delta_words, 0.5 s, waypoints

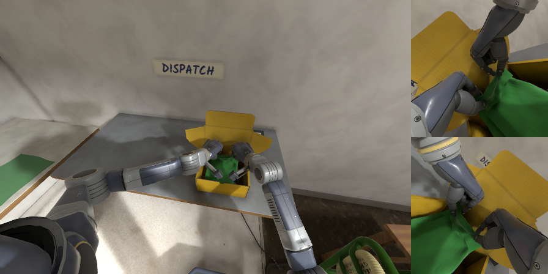R 139 542 464, -5 89 46, -34 -45 83, 0, tips 16 42 124, 16 57 125, 7 45 63, -10 43 56, -22 42 51. L 59 550 480, 19 88 43, -58 45 -68, 0, tips 16 -33 125, 17 -49 125, 7 -44 66, -10 -42 59, -21 -41 53. Base. Head 10 42. Camera 686, 0 67 74, 100 0 0

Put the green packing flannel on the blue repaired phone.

R down 10 away 2 tipnear 1t500512496i502489496m500500500r500500500l500500500 L down 10 tipnear 1t499489497i501507497m500500500l500500500 B500500500
